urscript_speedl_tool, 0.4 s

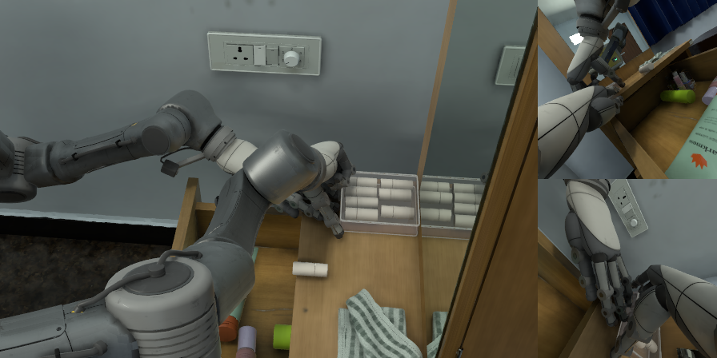R 93 911 785, 42 91 -4, 16 -3 99, 78, tips 8 -13 132, 18 114 134, 6 47 80, -10 44 71. L 0 976 801, 38 89 -27, -78 46 43, 38, tips 30 -105 101, 28 -152 108, 4 -166 110, -20 -157 103. Camera 1547, -1 74 67, 100 2 0

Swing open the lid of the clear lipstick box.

speedl(in_tool([-0.012, 0.001, -0.010, 0.00, 0.00, 0.01]), a=5) # right
rq_move(103) # right
set_thumb([0.001, 0.006, 0.001]) # right
set_index([-0.001, -0.002, -0.001]) # right
set_middle([0.000, 0.000, 0.000]) # right
set_ring([0.000, 0.000, 0.000]) # right
speedl(in_tool([0.000, 0.000, 0.000, 0.00, 0.00, 0.00]), a=5) # left
rq_move(156) # left
set_thumb([0.000, 0.000, 0.000]) # left
set_index([0.000, 0.000, 0.000]) # left
set_middle([0.002, 0.001, -0.002]) # left
set_ring([0.002, 0.002, 0.006]) # left
